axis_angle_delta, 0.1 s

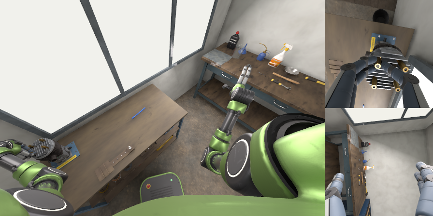R 548 -613 536, 77 -64 0, 0 0 100, 126, tips 0 -87 139, 12 86 140, -12 85 140. L 460 754 272, 0 0 -100, 83 55 0, 9, tips 0 14 145, 12 -13 147, -12 -12 146. Base. Camera 104 -14 1029, 56 -12 -82, -22 -98 0

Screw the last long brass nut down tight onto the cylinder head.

right position: 0.0 0.0 0.0; rotation: 1.00 0.02 -0.03 0.1; gripper: 12.6; thumb: 0.0 0.0 0.0; index: 0.0 0.1 -0.1; middle: 0.0 0.0 -0.1
left position: 0.0 -0.1 0.0; rotation: 0.02 0.00 -1.00 27.7; gripper: 0.1; thumb: 0.0 -0.4 0.0; index: 0.0 0.5 0.0; middle: 0.0 0.5 0.0
base: 0.0 0.0 0.0
